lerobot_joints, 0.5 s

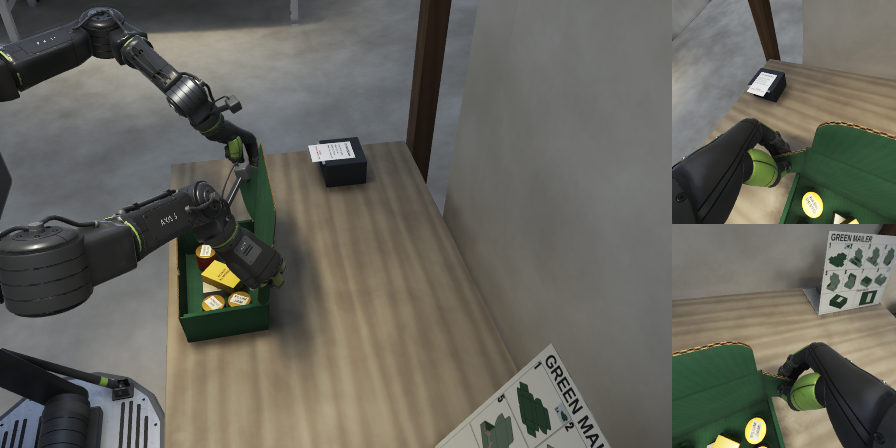R joints 108 34 -122 100 70 -57 125, 561 -133 192, 6 43 -90, 73 -63 -25, 0, tips 12 45 123, 23 55 123, 4 60 125, -10 43 56, -22 42 51. L joints 93 42 -100 102 62 -71 121, 559 158 193, 9 -43 -90, -68 -68 26, 0, tips 13 -45 123, 23 -55 124, 4 -60 125, -10 -43 55, -22 -42 51. Torso joints 447. Base. Camera 529 -906 989, 16 73 -67, 98 -20 1
{"right_j1.pos": 108.4, "right_j2.pos": 34.1, "right_j3.pos": -122.0, "right_j4.pos": 99.9, "right_j5.pos": 70.3, "right_j6.pos": -56.8, "right_j7.pos": 124.9, "right_grip.pos": 0, "right_thumb_x.pos": 12.3, "right_thumb_y.pos": 45.0, "right_thumb_z.pos": 122.7, "right_index_x.pos": 23.1, "right_index_y.pos": 55.3, "right_index_z.pos": 123.1, "right_middle_x.pos": 3.6, "right_middle_y.pos": 59.9, "right_middle_z.pos": 125.4, "right_ring_x.pos": -10.0, "right_ring_y.pos": 43.5, "right_ring_z.pos": 55.6, "right_little_x.pos": -21.9, "right_little_y.pos": 41.8, "right_little_z.pos": 50.9, "left_j1.pos": 92.5, "left_j2.pos": 42.3, "left_j3.pos": -99.8, "left_j4.pos": 101.6, "left_j5.pos": 61.5, "left_j6.pos": -71.5, "left_j7.pos": 120.6, "left_grip.pos": 0, "left_thumb_x.pos": 12.8, "left_thumb_y.pos": -44.6, "left_thumb_z.pos": 122.8, "left_index_x.pos": 22.9, "left_index_y.pos": -54.7, "left_index_z.pos": 123.7, "left_middle_x.pos": 4.1, "left_middle_y.pos": -59.8, "left_middle_z.pos": 124.7, "left_ring_x.pos": -9.9, "left_ring_y.pos": -43.2, "left_ring_z.pos": 55.5, "left_little_x.pos": -21.7, "left_little_y.pos": -41.7, "left_little_z.pos": 51.2, "t1.pos": 447.0, "forward.pos": 0.0, "left.pos": 0.0, "turn_left.pos": 0.0}

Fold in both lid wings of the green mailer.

{"right_j1.pos": 108.3, "right_j2.pos": 30.1, "right_j3.pos": -121.1, "right_j4.pos": 100.5, "right_j5.pos": 70.2, "right_j6.pos": -65.0, "right_j7.pos": 138.8, "right_grip.pos": 0, "right_thumb_x.pos": 20.8, "right_thumb_y.pos": 70.2, "right_thumb_z.pos": 110.0, "right_index_x.pos": 22.1, "right_index_y.pos": 49.6, "right_index_z.pos": 120.8, "right_middle_x.pos": 4.6, "right_middle_y.pos": 40.9, "right_middle_z.pos": 115.4, "right_ring_x.pos": -10.1, "right_ring_y.pos": 43.6, "right_ring_z.pos": 55.6, "right_little_x.pos": -21.6, "right_little_y.pos": 41.8, "right_little_z.pos": 50.9, "left_j1.pos": 92.4, "left_j2.pos": 38.4, "left_j3.pos": -99.4, "left_j4.pos": 101.9, "left_j5.pos": 60.5, "left_j6.pos": -79.7, "left_j7.pos": 133.0, "left_grip.pos": 0, "left_thumb_x.pos": 18.9, "left_thumb_y.pos": -68.9, "left_thumb_z.pos": 110.7, "left_index_x.pos": 21.3, "left_index_y.pos": -45.9, "left_index_z.pos": 119.8, "left_middle_x.pos": 4.7, "left_middle_y.pos": -43.7, "left_middle_z.pos": 116.6, "left_ring_x.pos": -10.0, "left_ring_y.pos": -43.3, "left_ring_z.pos": 55.3, "left_little_x.pos": -21.1, "left_little_y.pos": -40.8, "left_little_z.pos": 52.0, "t1.pos": 446.9, "forward.pos": 0.0, "left.pos": -0.1, "turn_left.pos": 0.0}
